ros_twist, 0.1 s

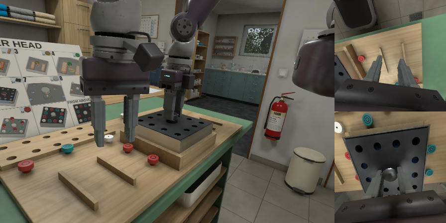R 407 105 105, 1 0 -100, 6 -100 0, 35. L 358 346 126, 0 -1 -100, 40 92 -1, 39. Base. Camera 121 534 262, 56 -78 -28, -80 -60 9

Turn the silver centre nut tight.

right_twist: {linear: {x: -0.002, y: 0.004, z: 0.000}, angular: {x: 0.08, y: 0.00, z: -2.24}}
right_gripper: {position: 0.033}
left_twist: {linear: {x: 0.000, y: 0.000, z: 0.000}, angular: {x: 0.00, y: 0.00, z: 0.00}}
left_gripper: {position: 0.039}
cmd_vel: {linear: {x: 0.000, y: 0.000}, angular: {z: 0.00}}
